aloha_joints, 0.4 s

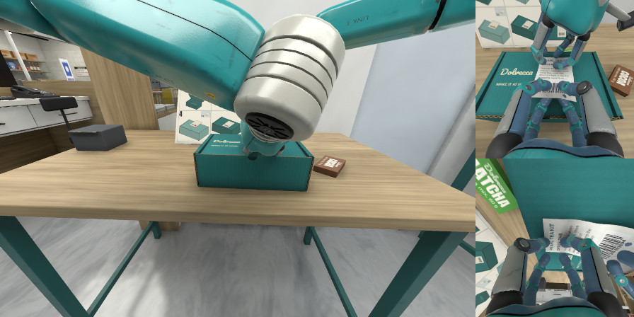R joints 89 38 -79 70 -76 66 100, 585 -84 103, 9 35 -93, -61 76 22, 26, tips 0 -20 123, 20 0 123, 0 19 123, -19 0 123. L joints 95 11 -94 99 -153 88 67, 494 -81 109, 87 -12 -48, 24 -75 61, 18, tips 0 15 123, 16 0 123, 0 -16 124, -17 0 124. Torso joints 368. Base. Head -4 24. Camera 170 -7 213, 91 -7 -41, -7 -100 0
[1.663, 0.197, -1.632, 1.732, -2.675, 1.536, 1.167, 0.14, 0.000, 0.015, 0.123, 0.016, 0.000, 0.123, 0.000, -0.016, 0.124, -0.017, 0.000, 0.124, 1.545, 0.660, -1.374, 1.218, -1.334, 1.146, 1.739, 0.20, 0.000, -0.020, 0.123, 0.020, 0.000, 0.123, 0.000, 0.019, 0.123, -0.019, 0.000, 0.123, 0.368, 0.000, 0.000, 0.000, -0.073, 0.420]

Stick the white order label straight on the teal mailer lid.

[1.732, 0.186, -1.668, 1.838, -2.616, 1.600, 1.268, 0.14, 0.000, 0.015, 0.123, 0.016, 0.000, 0.123, 0.000, -0.016, 0.123, -0.015, 0.000, 0.123, 1.540, 0.659, -1.375, 1.212, -1.333, 1.145, 1.733, 0.26, 0.000, -0.027, 0.125, 0.026, 0.000, 0.125, 0.000, 0.020, 0.123, -0.020, 0.000, 0.123, 0.366, 0.000, 0.000, 0.000, -0.074, 0.420]
